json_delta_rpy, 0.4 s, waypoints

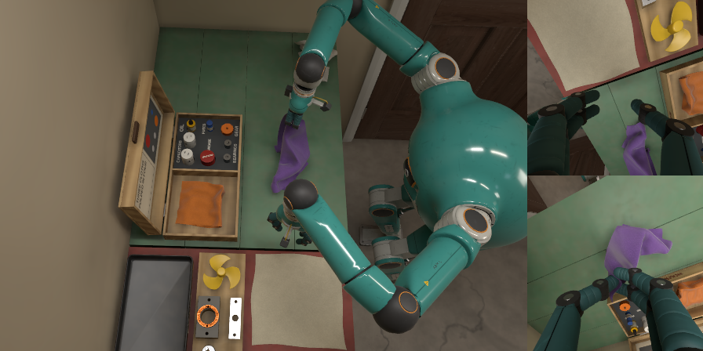R 493 -127 929, 7 0 -100, 35 94 2, 0, tips 0 -4 141, 12 6 143, -12 5 144. L 509 216 934, 1 0 -100, 92 -39 0, 43, tips 0 31 146, 12 -29 147, -12 -30 147. Base. Camera 620 637 2126, -3 -44 -90, -100 -1 4

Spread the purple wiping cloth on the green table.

{"right": {"position": {"x": 0.1, "y": -39.0, "z": -34.5}, "rotation": {"roll": -0.5, "pitch": 2.8, "yaw": 1.3}, "thumb": {"thumb_x": 0.0, "thumb_y": 21.8, "thumb_z": -14.7}, "index": {"index_x": 0.0, "index_y": -18.8, "index_z": -9.9}, "middle": {"middle_x": 0.0, "middle_y": -18.2, "middle_z": -10.3}}, "left": {"grip": 0.35, "thumb": {"thumb_x": 0.0, "thumb_y": 0.2, "thumb_z": 0.0}, "index": {"index_x": 0.0, "index_y": -0.2, "index_z": 0.0}, "middle": {"middle_x": 0.0, "middle_y": 0.6, "middle_z": 0.0}}, "base": {"forward": 0.2, "left": 0.1, "turn_left": 0.0}}
